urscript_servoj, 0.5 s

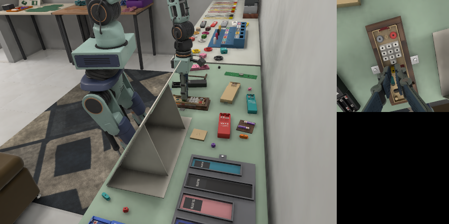R joints 10 37 -8 131 20 13 -27, 366 -110 45, 0 -1 -100, -17 -99 1, 12. Torso joints 417. Base. Camera 430 -1047 588, -13 82 -56, 99 11 -6
servoj([0.1795, 0.6500, -0.1446, 2.2780, 0.3567, 0.2323, -0.4703])
rq_move(233)
set_torso([0.417])
set_base([0.000, 0.000, 0.0000])

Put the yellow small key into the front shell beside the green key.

servoj([0.1558, 0.6049, -0.1720, 2.2864, 0.3432, 0.2720, -0.4567])
